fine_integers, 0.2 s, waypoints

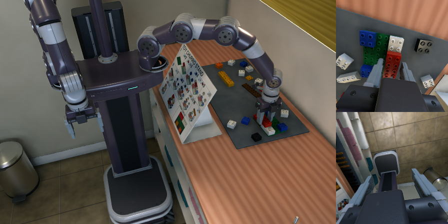R 323 -134 224, 0 0 -100, 0 -100 0, 94. L 330 616 54, -1 0 -100, 5 -100 0, 43. Base. Camera 1152 -14 975, -73 17 -66, 27 96 -6
32282,-13437,22378,31402,1,-32,9400,32973,61585,5394,31385,771,-86,4331,0,0,0

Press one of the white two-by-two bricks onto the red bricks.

32226,-13447,22389,31412,8,-12,9400,31913,61966,7765,31419,820,30,4331,-14,34,-5
